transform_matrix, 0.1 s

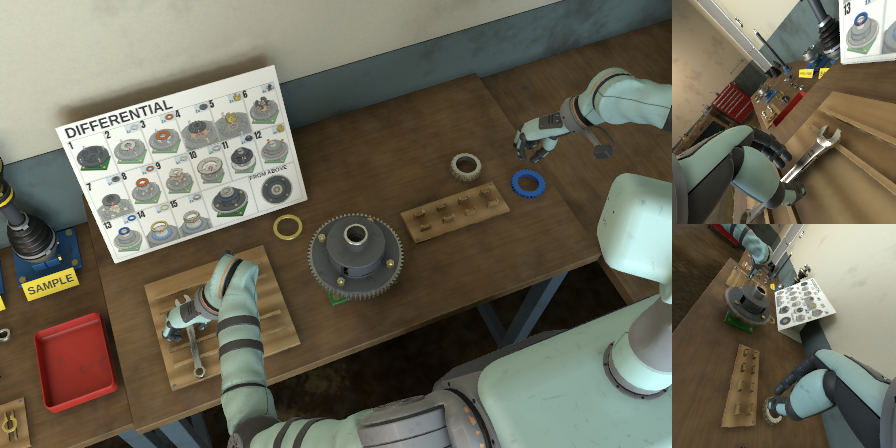R 473 -229 203, 0 0 -100, 58 82 0, 0, tips 12 30 105, 13 48 106, 5 37 63. L 463 462 26, 3 7 -100, -6 -100 -7, 29, tips 13 -19 104, 18 -60 105, 3 -61 105. Base. Camera -87 366 1180, 49 -18 -85, -37 -93 -1
right matrix: -0.816 0.578 0.002 0.473 0.578 0.816 0.002 -0.229 -0.001 0.003 -1.000 0.203; gripper: 0.000; thumb: 0.012 0.030 0.105; index: 0.013 0.048 0.106; middle: 0.005 0.037 0.063
left matrix: 0.998 -0.059 0.029 0.463 -0.061 -0.996 0.068 0.462 0.025 -0.069 -0.997 0.026; gripper: 0.029; thumb: 0.013 -0.019 0.104; index: 0.018 -0.060 0.105; middle: 0.003 -0.061 0.105
base: 0.000 0.000 0.000

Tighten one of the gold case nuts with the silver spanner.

right matrix: -0.816 0.578 0.002 0.473 0.578 0.816 0.002 -0.229 0.000 0.003 -1.000 0.203; thumb: 0.013 0.031 0.104; index: 0.013 0.048 0.105
left matrix: 0.998 -0.058 0.030 0.462 -0.060 -0.996 0.067 0.462 0.026 -0.069 -0.997 0.023; gripper: 0.028; thumb: 0.013 -0.020 0.104; index: 0.018 -0.059 0.105; middle: 0.003 -0.060 0.105
